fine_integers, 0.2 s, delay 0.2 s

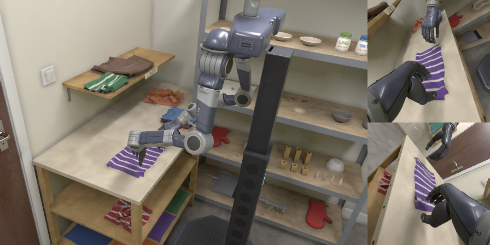R 402 -75 847, 39 8 -92, 36 90 23, 40, tips 15 20 124, 21 74 125, 4 75 125, -13 75 122, -28 77 109. L 402 190 888, 5 -3 -100, -38 92 -5, 40, tips 15 -19 124, 21 -74 125, 4 -74 125, -12 -75 121, -28 -77 109. Base. Camera -222 1259 1837, 31 -80 -50, -91 -40 7
40157,-7485,84744,5738,26973,2288,3983,1523,1962,12393,2068,7434,12519,422,7456,12524,-1261,7501,12160,-2801,7658,10913,40215,18963,88810,-6011,30359,-633,4017,1529,-1927,12412,2108,-7443,12501,425,-7444,12522,-1212,-7530,12147,-2778,-7706,10915,0,0,0

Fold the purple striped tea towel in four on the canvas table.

41189,-8963,86741,4760,28361,1672,3942,1532,1970,12394,2068,7420,12516,425,7457,12520,-1258,7476,12168,-2793,7663,10910,40246,18992,88789,-6013,30360,-633,4028,1538,-1933,12455,2110,-7407,12543,429,-7489,12511,-1209,-7537,12143,-2721,-7653,10973,10,1,0
